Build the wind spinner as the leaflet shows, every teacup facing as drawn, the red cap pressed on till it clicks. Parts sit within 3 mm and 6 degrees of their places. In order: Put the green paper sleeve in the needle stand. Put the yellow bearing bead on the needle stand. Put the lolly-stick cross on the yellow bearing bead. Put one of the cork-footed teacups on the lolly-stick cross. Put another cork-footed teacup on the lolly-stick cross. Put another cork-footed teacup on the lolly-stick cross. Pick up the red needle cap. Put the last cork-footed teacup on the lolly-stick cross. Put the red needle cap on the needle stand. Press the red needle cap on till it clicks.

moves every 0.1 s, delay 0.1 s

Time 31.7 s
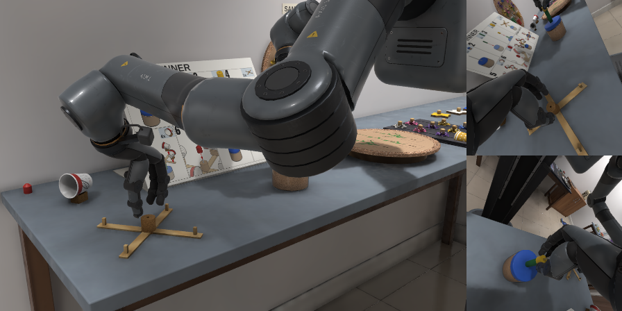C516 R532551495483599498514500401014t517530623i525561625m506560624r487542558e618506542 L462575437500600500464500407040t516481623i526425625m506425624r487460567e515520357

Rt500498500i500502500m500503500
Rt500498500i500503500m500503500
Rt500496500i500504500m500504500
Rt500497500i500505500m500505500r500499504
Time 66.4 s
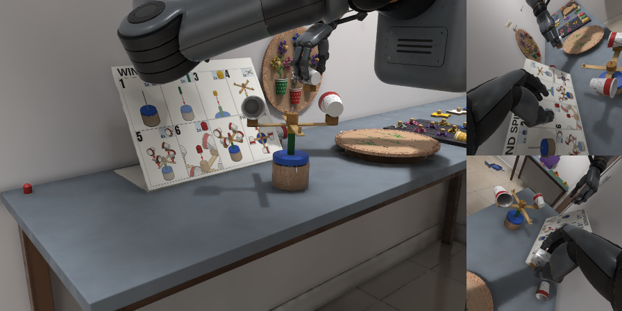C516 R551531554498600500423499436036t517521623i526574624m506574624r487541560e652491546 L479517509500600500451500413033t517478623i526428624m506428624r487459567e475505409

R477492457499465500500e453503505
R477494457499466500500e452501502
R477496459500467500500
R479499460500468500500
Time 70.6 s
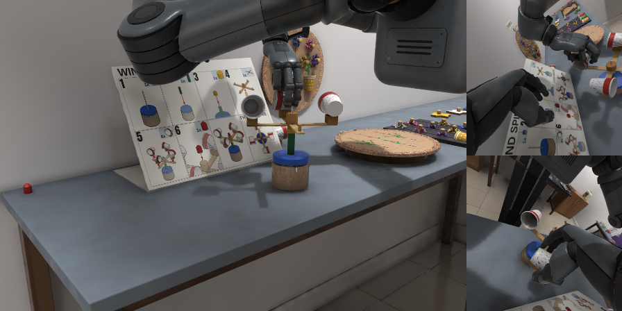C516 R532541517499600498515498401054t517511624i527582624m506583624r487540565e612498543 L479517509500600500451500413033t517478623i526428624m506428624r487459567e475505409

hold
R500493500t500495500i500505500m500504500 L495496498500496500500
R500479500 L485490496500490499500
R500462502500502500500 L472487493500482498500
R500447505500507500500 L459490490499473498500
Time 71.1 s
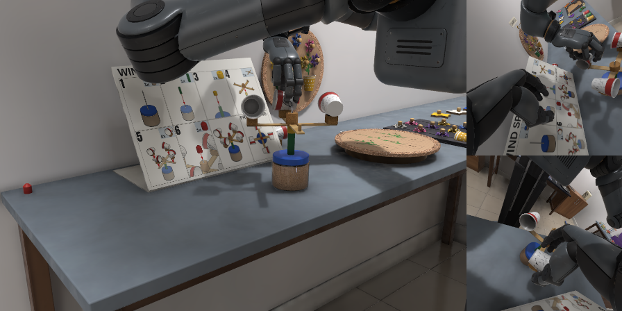C516 R532538518499600498515498401059t516509624i527585624m506585624r487540567e612497543 L478516509500600500455500411033t517478623i526428624m506428624r487459567e475504408

R500443512500515500500e509473508 L452495489499467498500
R500449521500525500500 L449499488500465497500
R500460528500532500500 L449503488500465497500
R501472530499535500500 L449507489500465498500
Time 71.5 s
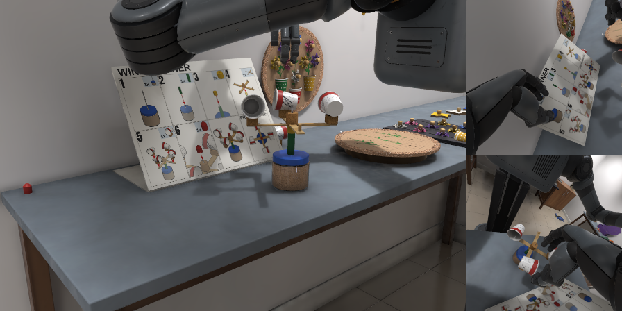C516 R532514523498600499493499400064t516506624i527587624m506587624r487540567e616486547 L457512504505600500502500400033t517478623i526428624m506428624r487459567e475501401

R501481530500535500500 L449509489501465498500
R500487530500534500500 L449512488501465498500
R500491529500534500500e528490503 L449516487501465498500
R500495529500534499500e526491501 L449519488502465499500
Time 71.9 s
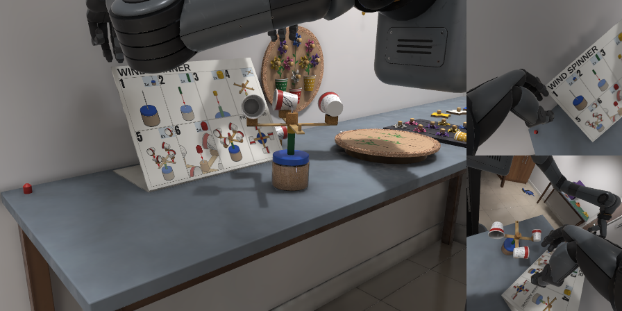C516 R532504536498600499443498418064t516506624i527587624m506587624r487540567e627483549 L434516499508600504552499415033t517478623i526428624m506428624r487459567e475500398

R501498530500535499500 L449523488502465499500
R501502530501535500500 L449528488502465499500
R501508529501535500500 L452537489502466499500
R500509529500535500500 L453542490502467500500
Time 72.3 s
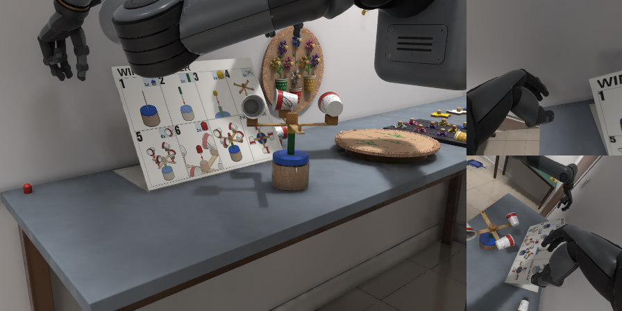C516 R532503547499600500412499452064t516506624i527587624m506587624r487540567e638479549 L414524494507599510585499447033t517478623i526428624m506428624r487459567e475503401

R500512529500534500500 L457548491502470500500
R500516530501534500500 L463554492502474500500
R501521529501535500500e506501499 L471557494501479501500
R501526529500535500500 L478558496501484501500
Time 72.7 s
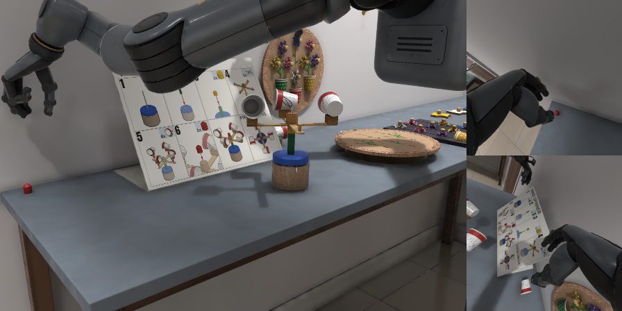C516 R532508562499600501400499509064t516506624i527587624m506587624r487540567e643479549 L392546489502599516600499496033t517478623i526428624m506428624r487459567e477509412

R500532529500535500500 L486554498500489501500e508511524
R500539529500535500500 L493545499500494501500
R501549527500533500500 L497535500500497501500
R501557524501529499500 L500524501
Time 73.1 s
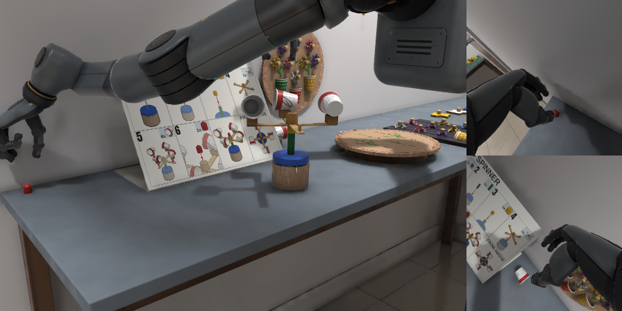C516 R532522575499600500419500559064t516506624i527587624m506587624r487540567e642483549 L385568487498599517599499514033t517478623i526428624m506428624r487459567e480514422

R501561519501524499500 L501513501
R501561513501517500500 L500505500
R501555508500511500500 L500501500
R501546504500506500500
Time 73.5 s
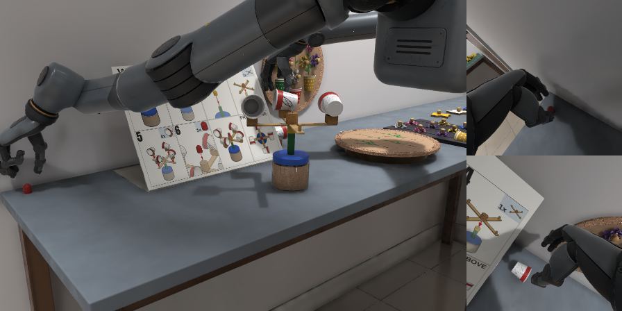C516 R532547584500600500445500583064t516506624i527587624m506587624r487540567e636496547 L385575487498599517599500515033t517478623i526428624m506428624r487459567e481516425

R500534501501503500500e494513496
R500523500
R500513500
hold
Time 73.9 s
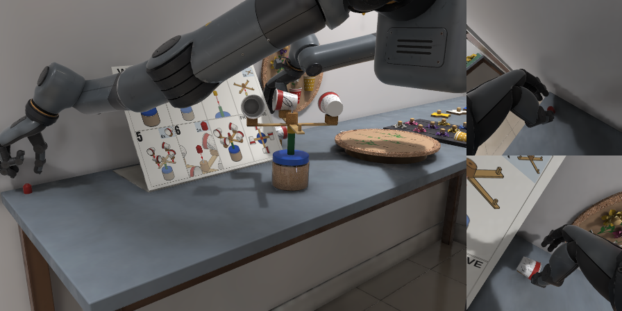C516 R532562585500600501450499587064t516506624i527587624m506587624r487540567e633502545 L385575487497599517599500515033t517478623i526428624m506428624r487459567e481516425

hold
hold
hold
L500508499
L500516498t500498500i500502500m500502500
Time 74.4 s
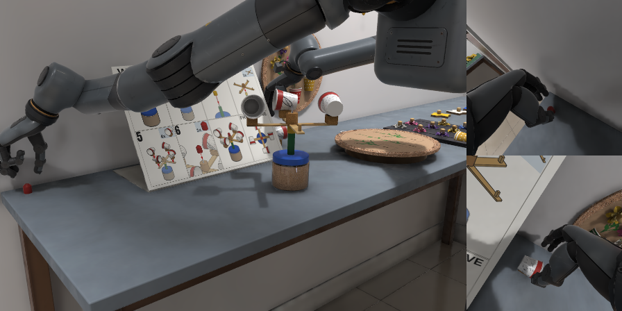C516 R532564585500600501450499587064t516506624i527587624m506587624r487540567e633503545 L385575487497599517599500514033t517478623i526428624m506428624r487459567e481516425

L500518498t500492500i499507500m500508500
L500516499t500498500i500503500m500502500
L500513500t500495499m500501500r500500499
L500509500t500499500i500501500m500501500r500501500
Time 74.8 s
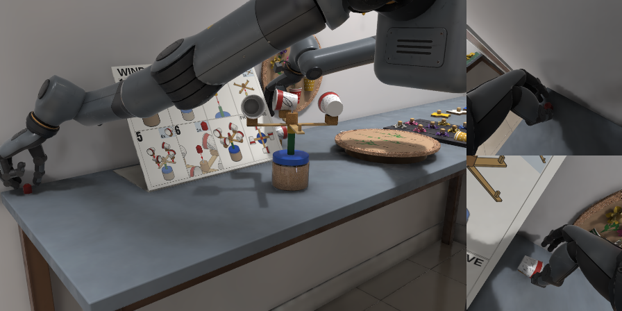C516 R532564585500600501450499587064t516506624i527587624m506587624r487540567e633503545 L385582486498599517599500514023t517473623i525433624m506433624r487459567e482517428

Lt500497500i500504500m500504500
hold
L500500500t500497500i500504500m500504500
Lt500497500i500504500m500504500r500499500
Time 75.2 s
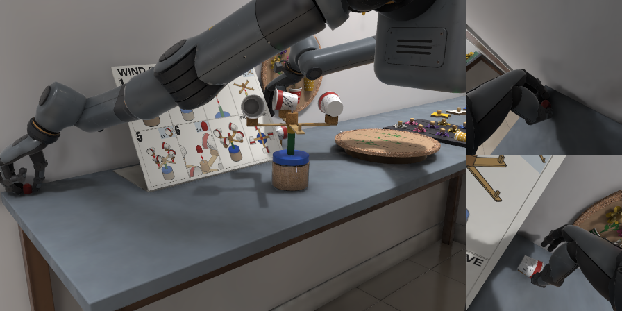C516 R532564585500600501450499587064t516506624i527587624m506587624r487540567e633503545 L385584486498599517599500514019t517471623i525435624m506435624r487460567e483518430

Lt500497500i500504500m500504500
Lt500497500i500504500m500504500
Lt500499500i500501500m500499500
Lt500496499i500501499m500500499r500500498
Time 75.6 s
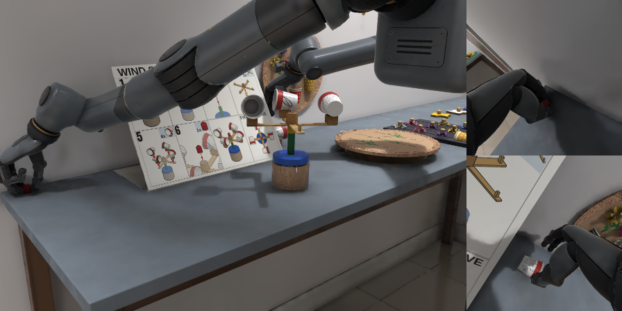C516 R532564585500600501450499587064t516506624i527587624m506587624r487540567e633503545 L385585486497599517599500514013t517468623i525439625m506440624r487459567e483518430

Lm500501499r500500497
Lt501494498i500503499m500503499
Lt501495499r500500497
Li500504500r500500497
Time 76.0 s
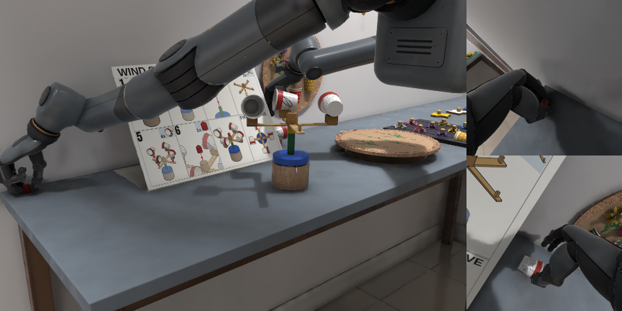C516 R532564585500600501450499587064t516506624i527587624m506587624r487540567e633503545 L385585486497599517599500514011t517467623i525438624m506439624r487459564e483518430

Lt500496499m500502500
Lr500500497
R500505498 L500493500t500496499i500503499r500499498
R499514496499499500500 L501481500t501497499
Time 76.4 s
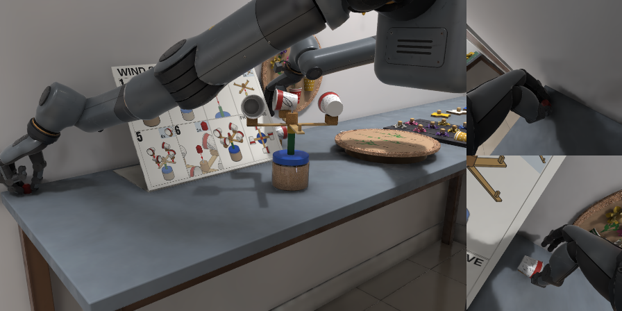C516 R532564585500600501450499587064t516506624i527587624m506587624r487540567e633503545 L385585486497599517599500514011t517467623i525439625m506440624r487459561e483518430

R498521495t500506500i499493500m500495500 L504466499500502500500i500502499
R498523496500499500500t500512500i499488500m500489500 L510453500500505500500m500501499r500500501
R500521497t500512500i499487500m500488500 L517446502500508500500e492491464
R500515499t500511500i500495500m500490500 L524445504500512500500t500496499e492488464
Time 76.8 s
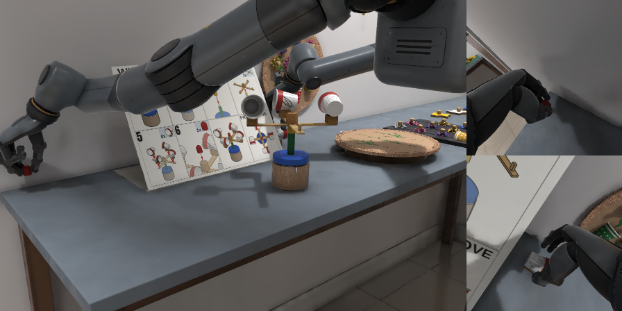C516 R531572584500600500449500586053t516511624i527581624m506582624r487540567e632507543 L387571487498598517599500511011t517468623i525439625m506440624r487459560e481517421

R500509500t500509500i500496500m500495500 L531448505500515499500
R501504500t500498500i500496500m500499500 L536452505500517499500r500500499
R501502500m500501500 L538458506500519500500
Rt501502499i500501500m500499500 L539466507500519499500
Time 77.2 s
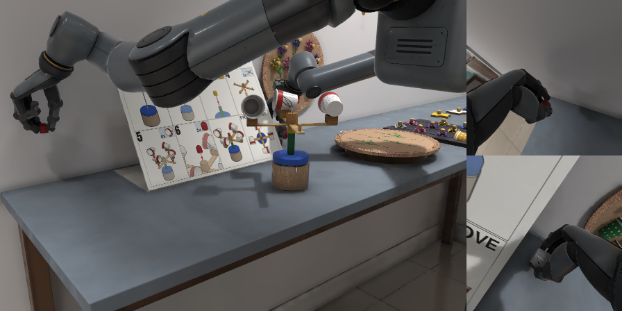C516 R531576583500600500449500586038t516520624i526574624m506574625r487540567e631509542 L400549489501598517600501491011t517468623i525439625m506440624r487459560e478512405

Rt501507499i500500499m500497499r500500498 L536478507500518499500
Rr500500497 L531491506500516499500
Ri500499500 L522503503500511499500
Rr500500497 L511510502500506499500
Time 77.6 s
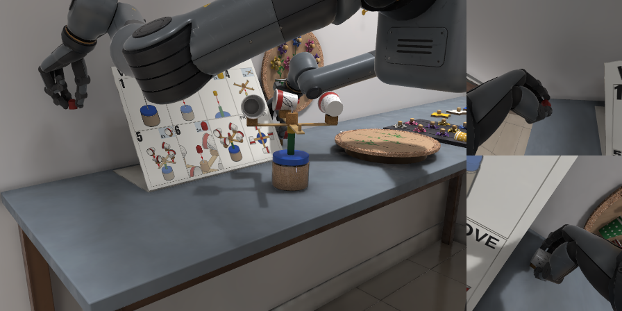C516 R532577583500600500449500586037t517520623i526573624m506574624r487540565e631509542 L415539491505598516594501465011t517468623i525439625m506440624r487459560e479510397

Rr500500497 L504510501
Rt500504500i500498500
hold
Rm500497500r500501498
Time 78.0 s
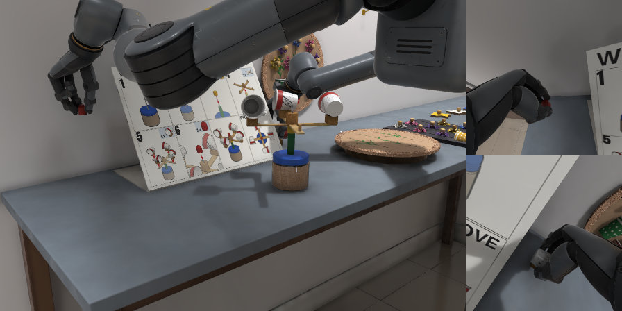C516 R531577583500600500449500586036t517520623i526573624m506574624r487540562e631509542 L418542492507598516592500460011t517468623i525439625m506440624r487459560e480511395

hold
R500492500t499505499i500498500m500496500r500501499 L502493499500502500500e498494497
R500479500 L505480498500505500500e496488494
R501463497 L512467493500512501500
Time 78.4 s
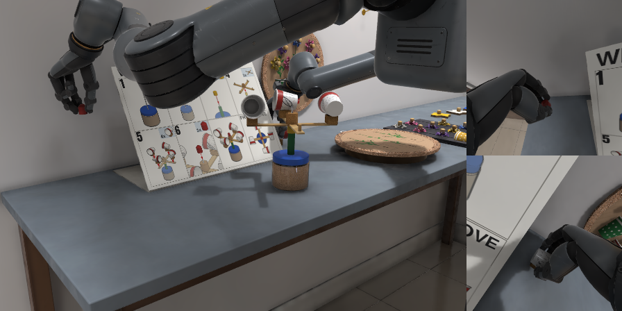C516 R531575583500600500449500586036t517520624i526573624m506573625r487541560e631509543 L419541492508598516591500459011t517468623i525439625m506440624r487459560e480510395

R501448493500501500500e508477509 L522459487500523501500
R502439488e508473509 L530460482500531500500
R502438483500501500500e508476507 L533467481500534500500
R503440479500502499500e506477506 L534474481500535500500
